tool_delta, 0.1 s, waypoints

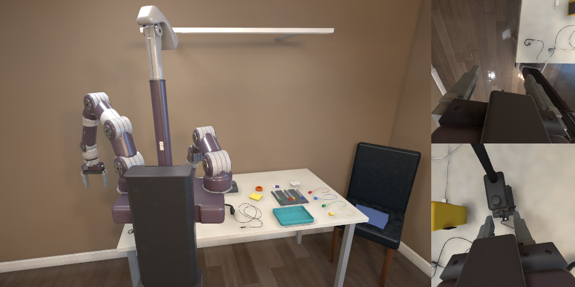R -246 841 1378, -33 86 38, 76 1 65, 40. L -648 596 1112, 0 100 0, 100 0 -2, 94. Base. Camera 1711, -1 32 95, 100 2 0

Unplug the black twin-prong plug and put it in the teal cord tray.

R500500499499500500500 L501499500500500500500 B500499501
